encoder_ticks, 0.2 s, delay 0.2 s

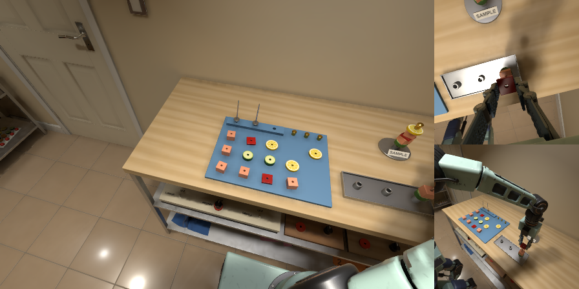R joints 56 39 21 80 -15 63 -34, 454 -388 157, 1 -1 -100, 2 -100 1, 35. Torso joints 389. Base. Camera -7 156 659, 60 18 -78, 28 -96 0
2684,2492,2286,2959,1881,2766,1664,35,389,0,0,2048

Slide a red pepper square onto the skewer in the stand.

2677,2526,2274,2984,1871,2709,1667,33,389,0,0,2048
